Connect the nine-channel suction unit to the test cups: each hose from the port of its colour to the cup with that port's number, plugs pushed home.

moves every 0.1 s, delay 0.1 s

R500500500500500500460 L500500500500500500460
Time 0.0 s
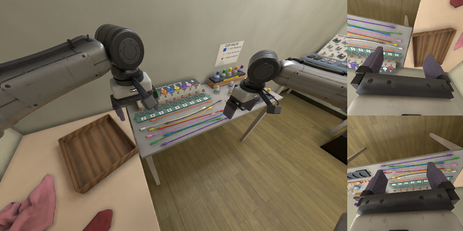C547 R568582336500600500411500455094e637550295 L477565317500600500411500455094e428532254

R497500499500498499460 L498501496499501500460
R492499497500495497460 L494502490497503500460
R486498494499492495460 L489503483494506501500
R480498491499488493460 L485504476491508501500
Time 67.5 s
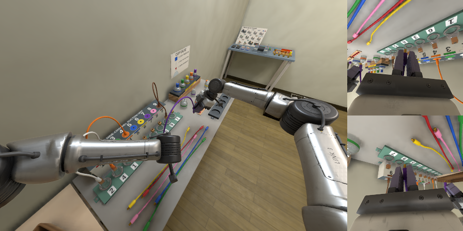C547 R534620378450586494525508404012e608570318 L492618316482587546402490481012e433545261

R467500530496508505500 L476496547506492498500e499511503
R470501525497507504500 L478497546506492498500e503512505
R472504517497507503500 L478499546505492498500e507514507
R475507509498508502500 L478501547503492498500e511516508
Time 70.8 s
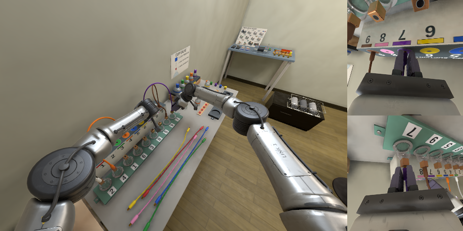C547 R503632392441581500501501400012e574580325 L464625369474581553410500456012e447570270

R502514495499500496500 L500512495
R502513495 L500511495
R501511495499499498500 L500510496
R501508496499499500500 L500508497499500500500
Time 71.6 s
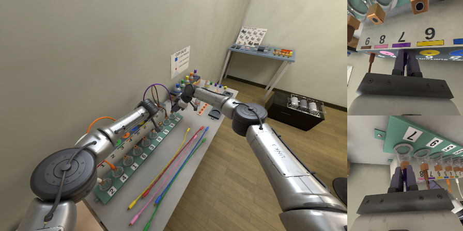C547 R503634392442581499501500400012e573581325 L464626370474581553410500456012e448571270

hold
hold
R500500500
R500504500500500501511 L500500500501499500511
R500503500
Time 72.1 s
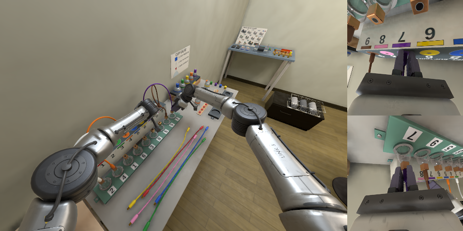C547 R503634393441581500501501400012e573582325 L464626370474581553410500456012e448571271

R500501500 L501501500500500500500
hold
hold
hold
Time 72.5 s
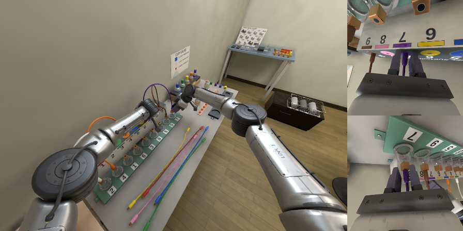C547 R503634393441581500501501400023e573582325 L465626370474581553410500456023e448571271

hold
hold
R507495500 L502496493
R514490499500499499500 L506490484499500500500
R518486500501498497500 L512485474496502500500e483475495
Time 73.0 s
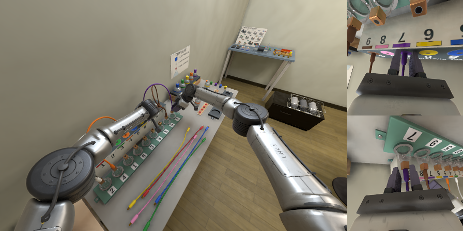C547 R505633393441581500501501400023e575582325 L465625368474581553410500456023e447570270

R518486500502497494500 L518484467492504501500e486473494
R516488499504496491500 L521486462487506501500e490478495
R514491497505496490500e507482500 L524489463484507500500e496482496
R510495495504496490500 L526494470483508500500
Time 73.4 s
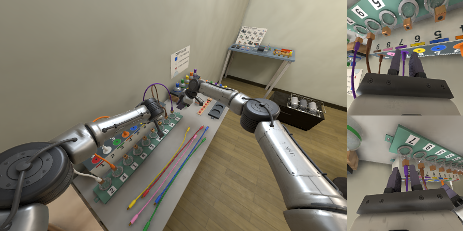C547 R512627392449586501506505400023e580576325 L473618354477587543408494462023e440560268

R509497495504496490500 L528497478483508501500
R507500494504496491500 L529501482482508501500
R507500494504496491500 L528501483483507501500
R506500493504496491500 L528501483483507501500
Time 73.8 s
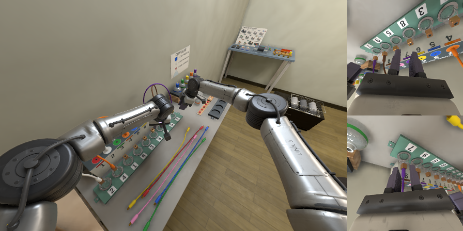C547 R515626390461592504513510401023e583571325 L485618344480595523404485476023e445558269

R506500492504496490504 L526500483483508501504
R508501490504495489500 L522502479483508501500
R509503487505495488500 L516505474483508501500
R511505483506494487500e508484497 L509508469484507501500e501503500
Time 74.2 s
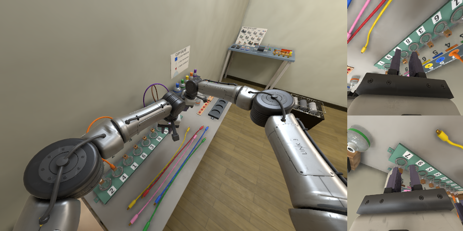C547 R519626386475597508522514403024e585566324 L495618336480598501402480492026e455561271

R512507479506494486500e508483497 L503509465485507500500e492501499
R512507477506493485500e507484497 L496510461485506501500e485502498
R513508476506493484500 L493512460486506501500e482503498
R513508476507493484500e506492498 L491512460486506501500e481505497
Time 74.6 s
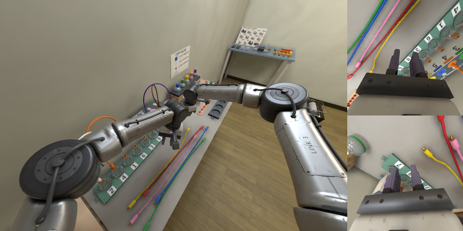C547 R524629377495598517534517408027e588560323 L496622321478596481402479506027e453562271

R513508476507493484500e507498498 L491512459486506501500
R513508476506493485500e505500499 L492512459486506500500
R512507476506494485500e504500499 L491513460486506500500
R512507477507494484500e502503500 L491512460486506501500
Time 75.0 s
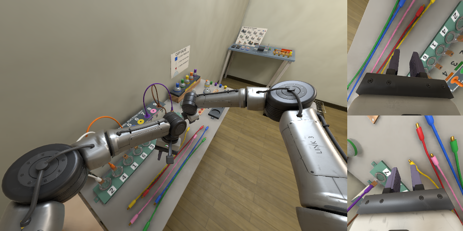C547 R530632367515595527547518414027e591557322 L493627303476590464404482519027e444564269

R512508477507493484500e501507501 L491512459486506501500
R512508476506493484500e502509501 L491512460486506501500
R512507476506493484500e498507501 L492512460486506501500e491505499
R512507476507493484500e497507502 L492511460486506501500e496499498
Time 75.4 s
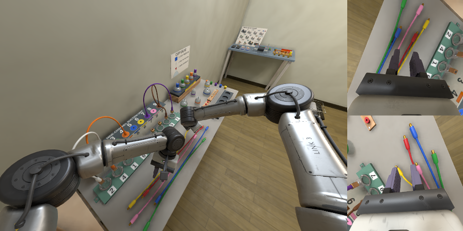C547 R535636357533586540559514421027e592560322 L490632286471581449406486532027e438569268

R512507476507493484500e496510502 L492510461486506501500e495502499
R512507476506494484500 L491511461486506500500e493509498
R511506477506494485500 L492511461487506500500e492515498
R510505479506494486500 L492510465488505501500e493514498
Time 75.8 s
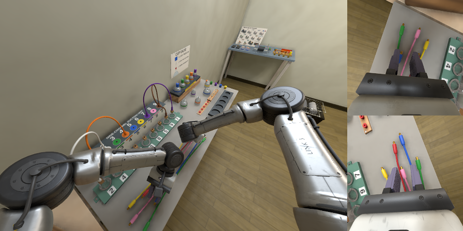C547 R541638347546572552570507429027e590563323 L487637269465569437410493542027e436570267

R508504482505495488500 L494508471490505501500
R506503488504497492500 L496506479492503500500
R504502492502498495500 L497503487495502500500
R502501496501499497500 L498502494
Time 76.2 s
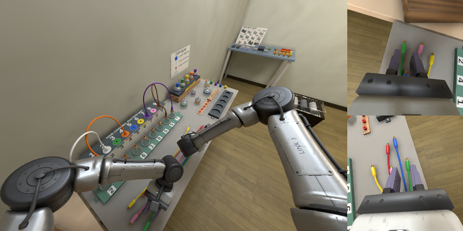C547 R544639340552560560575502434027e585564324 L484639257461560430412499548027e433575266

L500501498499501500500
R500500500 L500500499
hold
hold
hold
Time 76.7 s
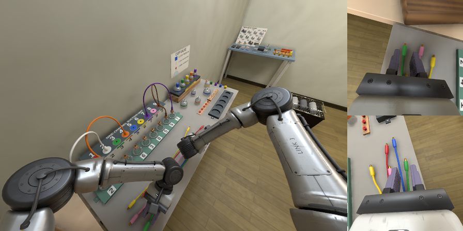C547 R544639340553559561575500434027e585564324 L484640256460559430413500549027e433576266

R505504504500500499493 L497505495
R509508508 L493511489
R512511510 L491515486499501500500
R511512510500499500500 L492516487
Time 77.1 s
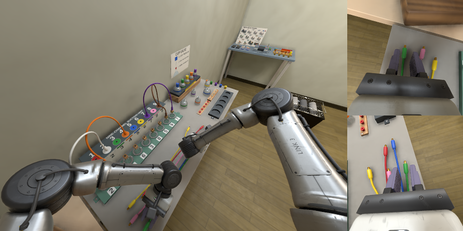C547 R547642342554558561575500434020e587565324 L482644252460559430413500550027e431578265

R509512508 L495515490
R506510505 L497512494
R503506502500501500500 L498507498
R502502500500502500500
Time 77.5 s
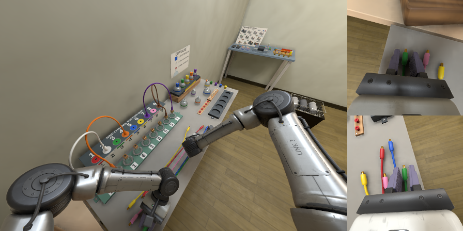C547 R550646345554558561575500434020e588568324 L480648249459558430413500550027e430582264

R502505499500502500500
R502508500
R501506500
R500502500
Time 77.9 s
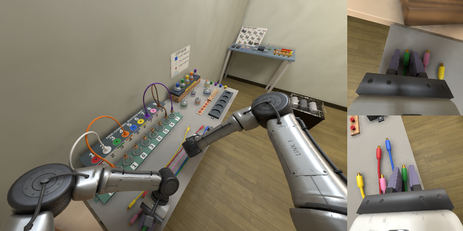C547 R551648345555558560574500433019e588569324 L480648249459558430413500550026e430582264

R500502500500500500480 L500502500501500500474
hold
hold
L500502500500500500500
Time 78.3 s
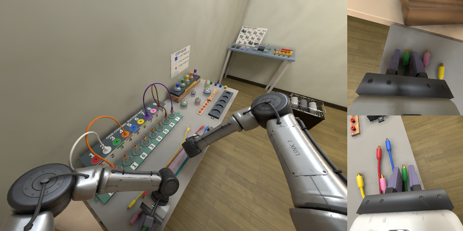C547 R551648345555558560574500433019e588569324 L480648249459559430414500550027e430582264

hold
hold
hold
hold
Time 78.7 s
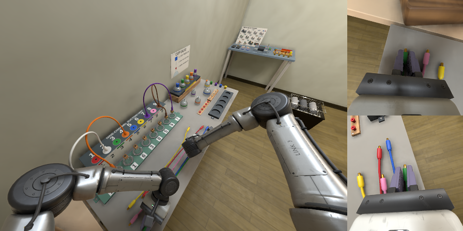C547 R551648345555558560574500433012e588569324 L480648250459558430414500550012e430582264

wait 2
R500500499497500502500 L500500499504500500500
R500497499495499505500e514498497 L500497500508499499500
R500493499493499508500e526501494 L501493500511499499500
R499490499491499509500 L502489501514498499500
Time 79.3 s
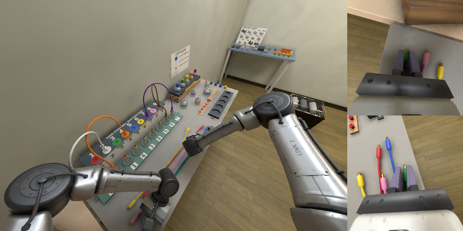C547 R550648345552562558574500433012e590569323 L480648249460562433413498550012e429580264

R499488499489499511500 L502488502517498499500
R498486499489498512500 L501487502518498498500
R499486499489498512500 L502487502518498498500
R499487498488499512500 L503486502518498499500
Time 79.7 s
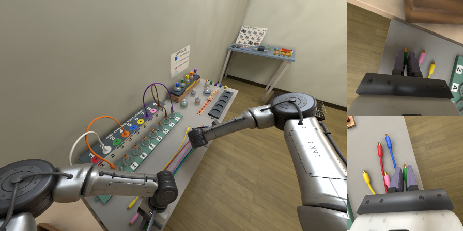C547 R550643344541577549576501434012e602567320 L481643250462577449412487546012e426571263

R499487498488499512500 L502486502518498499500
R498486499488499512500 L502486502518498498500e497474496
R498486498489499512500 L501486501518498498500
R498486498489498512500 L502486502519498499500
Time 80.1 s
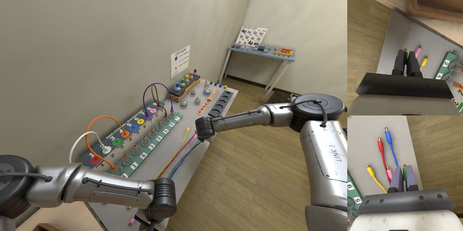C547 R549637344525590534576503435012e612564316 L482637251465589470410477538012e424561261

R498487497488499511500 L503487503518497499500
R497486497488499511500 L503486503518496499500
R496488496489500511500 L504488505517494499500
R496490494490501510500 L506489507516492499500
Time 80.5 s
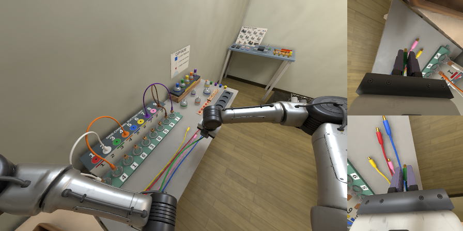C547 R548631342509598518577504436012e620564312 L483632252467594494409469527012e425552260

R495492492491502509500 L508491508515489499500
R494492492491502508500 L508492509514488499500
R494492492491502508500 L507492509514488499500
R494492492491502509500 L507492509514488499500
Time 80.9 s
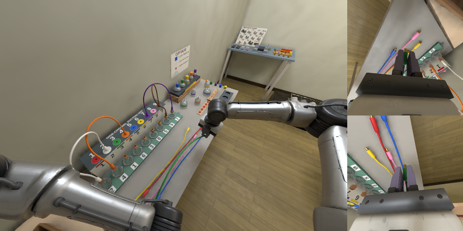C547 R546627339496600504575506434012e623564310 L486627255467594511406466505012e429548260

R494492491491502509500e504500497 L508492509514488498500
R493492492491502508500e503499498 L507492509514488498500
R489492494491502508500e498499501 L504492513514488499500
R483493496491502508500 L501492518513487499500
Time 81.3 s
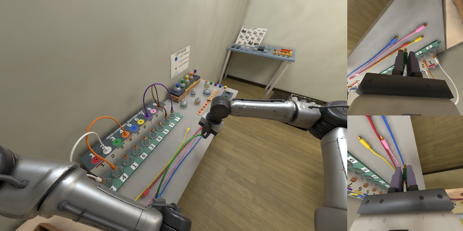C547 R544625336484598490572505431012e625565308 L489624259466591524407470481012e433545262

R474494499492502507500 L495492526512486499500
R465495504493503507500 L489492534510485498500
R456496507494503506500 L483494541509484498500
R450497509494503505500 L480494546508484498500e486498493
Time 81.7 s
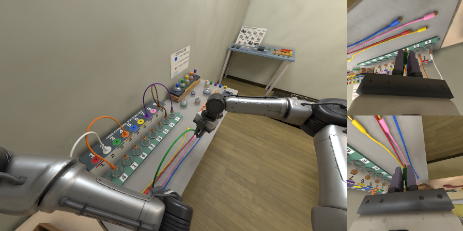C547 R533622335473594479569504428012e619565312 L487621270461586532413476458012e433543261

R447498511494502505500e456500521 L478494549508483498500e488499494
R447498512495502505500e456501518 L477494550508483498500e491502496
R447498511495503505500e455504516 L477495550508484498500e493504498
R447498511495503505500e455506513 L478495549508484498500
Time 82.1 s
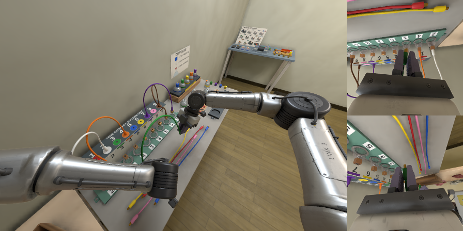C547 R511620339466590472566502425012e601565320 L478618290455584531426485435012e427543258

R448498511495503505500e456507510 L477495547508484499500
R450500510495503505500e456510508 L476495544507484499500
R455502507496503504500e460508505 L472497537506485498500
R460506503497503503500 L467500529505486498500
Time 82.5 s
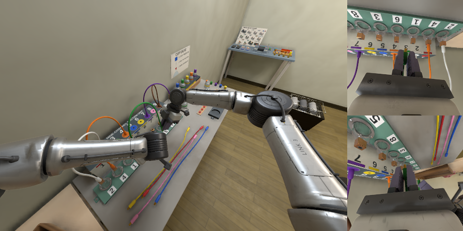C547 R489620343458584466563500422012e581569325 L467616310449581528444494417012e426545258

R464509500498503503500 L460502522503486499500
R468510497499502502500 L456503518502488499500
R474509494 L456504516501491499500
R480508492500501500500 L460505515501494500500e487506494
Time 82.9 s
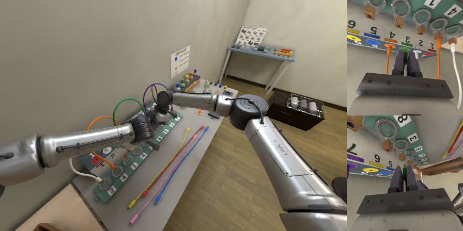C547 R473623343454581465560500420012e567573325 L450616320446581522462500408012e421549257

R487507493 L469505512e492503496
R493507494 L478505508500498500500
R496508496 L487507504500499500500
R498509498 L494507502
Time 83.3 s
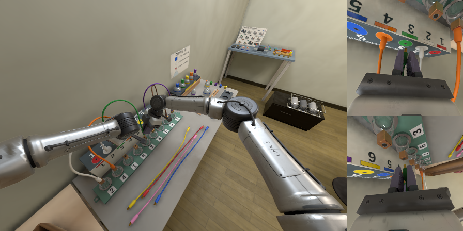C547 R466626340454581465559500420012e562575325 L436619325445581519468500405012e417551255

R499506500 L499506501
R500503501 L500503501
hold
hold
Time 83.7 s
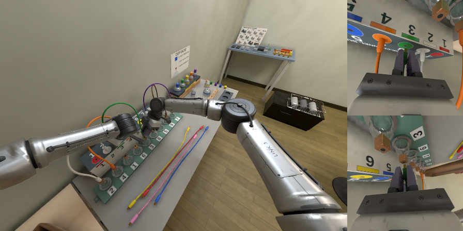C547 R466629339453581465559500420012e561576325 L435621326445581519468500405012e416553255

hold
R500501500499501501500 L502503500
R500502501499501502500 L503505501501500500500
R500504501e500499500 L502506501
R500504501e499500500 L500504500
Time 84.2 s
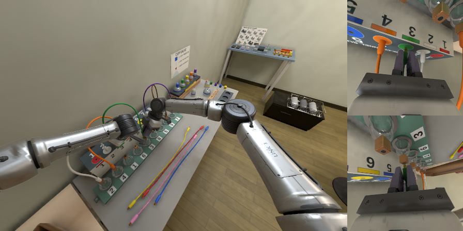C547 R466630340452580465559500419012e562577325 L435622326445581520468501405012e417554255

R500503500e500501500 L499504500
R501505499 L500505499
R501507499 L501507499
R501508499501500499500 L501508499
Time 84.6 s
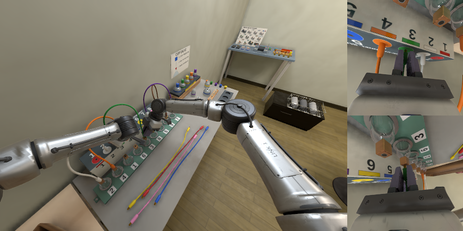C547 R466631340452580465559500419012e562578325 L435624326445581520468501405012e417555256

R501506499
hold
hold
R501507498 L501507498499501498500
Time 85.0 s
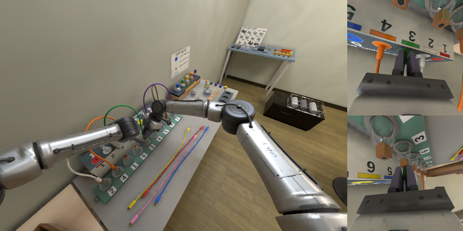C547 R466632340452580465559500419012e562578325 L435625326444580520468501405012e417555256

R502510497501500498500 L501510497
R503512496 L501512496499500497500
R503512496501500497500 L501512496
R503512496
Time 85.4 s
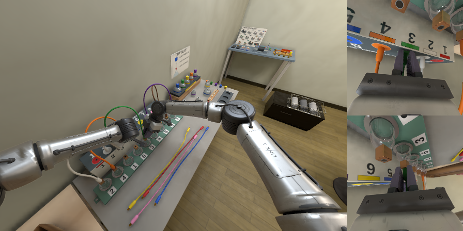C547 R466633339452581466558501419012e563579324 L435626325445581520468502405012e416556255

R502509496500500498500 L501510496
R501503498499500500500 L501505498499500500500
R500498500499500501500 L501500500500500501500
R500496500 L500499500
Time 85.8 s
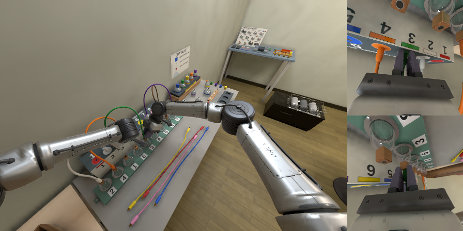C547 R466634340452581466558500419012e562579324 L435626325445581520468501405012e416556255

hold
hold
R500500500 L500500500
R500504500499499501511 L500500500500500501511
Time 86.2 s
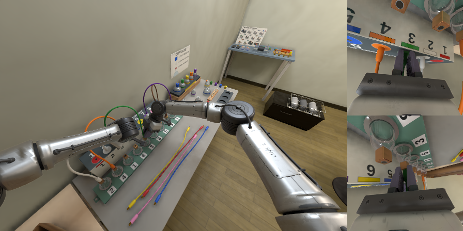C547 R466633340452581466558501419012e562579325 L435626326445581520468501405012e416556256

R500503500 L500501500
R500501500
hold
L500502500
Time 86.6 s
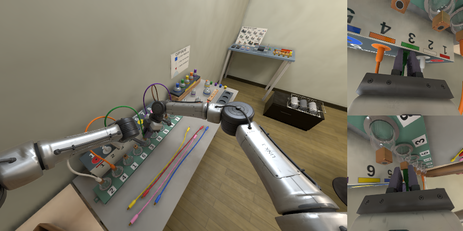C547 R466634340451580465559500419021e562580324 L435626326445581520468501405018e416556256

hold
hold
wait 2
R506495504e503492501 L507496497
R512489508500500499500e508489501 L516491494499501499500
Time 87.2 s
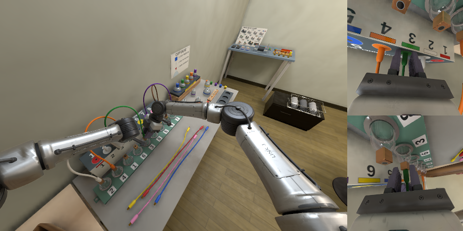C547 R466634340452580465559500419023e562580324 L435626326444581520468501405023e417556256

R515486511502500497500 L526486492496504498500
R515487510505499496500 L531485490492507497500
R513489506506499494500 L533486487488509497500e512487503
R511491504506499493500 L533489487486510496500
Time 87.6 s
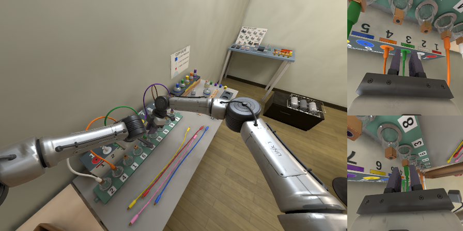C547 R472628344455584468560501420023e565575325 L447620322448584517461495408023e419553257

R510495500506499493500 L530493487486511495500
R510498496506499494500 L526497487486512495500
R510499492506498494500 L524500486486512495500
R510500491506498494500 L523501486486511495500
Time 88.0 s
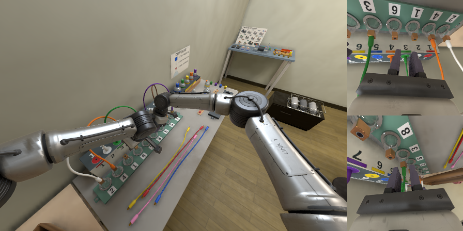C547 R477626343465591477561503421023e568568325 L461617316458590506443479421023e424551259

R509499492506499494500 L522501486486511495500
R509500492505499494500e502486499 L522501487485512495500
R510500492505499494500e503484498 L522501487485512495500
R511500492506498494504 L521500487486511495504
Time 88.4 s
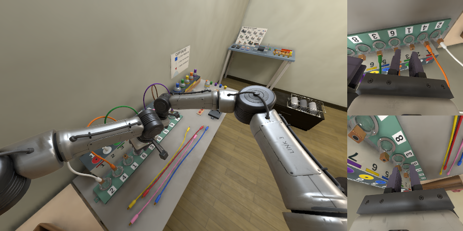C547 R481626340472595483563504422023e569564325 L469618311464593494430469435023e426553261

R513501495507498493500 L520502485486511496500
R517502498507498492500 L518504485486512496500
R523504502508498491500 L515506486486512495500e507509505
R528505505509498490500 L512508486486511495500e506508504
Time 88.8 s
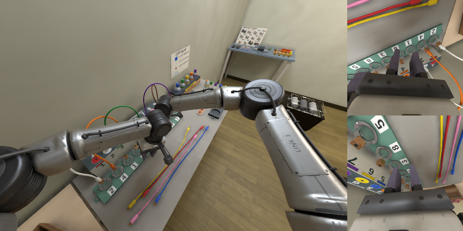C547 R487626338483598493566506425025e571558324 L477619305468593481418463456027e430556263

R532508509511498489500 L510510486486511495500
R534509511512497488500 L508512486485511495500
R536508512512497487500 L508512485486511496500
R536508512511497487500 L508512485486512496500
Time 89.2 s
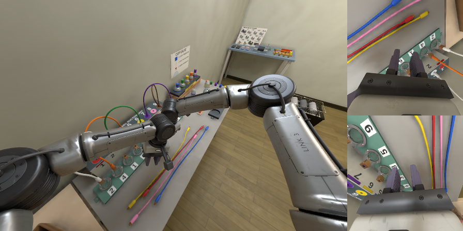C547 R501630343499600509569507428027e575553323 L482623299471590467410463478027e432561265

R537508513511498488500e514502499 L508512486486512495500e510505505
R536508513512498488500e517509500 L507512486486511495500e511502505
R536508512512497488500e517511500 L507511486486511495500e510503504
R536507512512497487500e517512500 L507511485485512495500e513503504
